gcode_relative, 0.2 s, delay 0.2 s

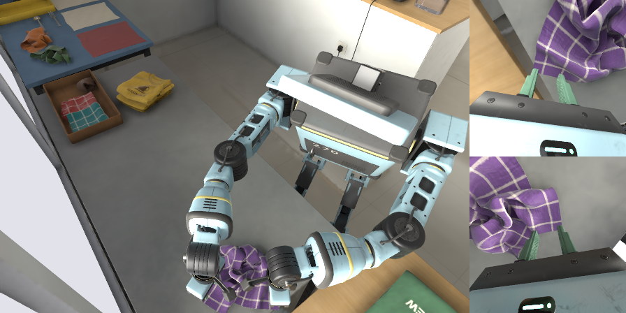R 706 -175 49, 0 -1 -100, 100 -1 0, 38. L 627 -6 43, -1 0 -100, -87 -49 0, 38. Base. Camera 918 30 954, -57 -32 -76, -49 87 0

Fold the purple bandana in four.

T1 G91 G1 X-0.3 Y-0.1 Z-7.3
T2 G91 G1 X0.5 Y-0.3 Z-6.5
